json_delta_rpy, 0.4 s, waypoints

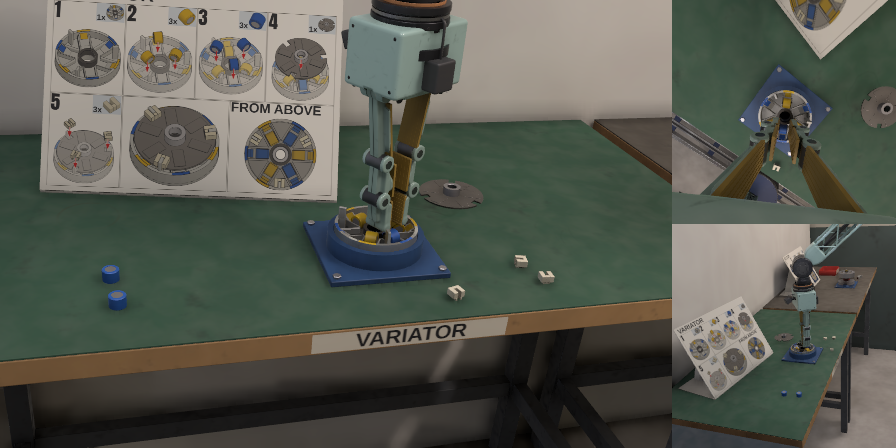R 844 275 71, 0 0 -100, 50 -87 0, 19. Camera -11 604 529, 84 -26 -47, -25 -96 7

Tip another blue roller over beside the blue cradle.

{"arm": {"position": {"x": -6.4, "y": 72.1, "z": 31.4}, "rotation": {"roll": 3.2, "pitch": -8.3, "yaw": 6.2}, "grip": 0.14}}
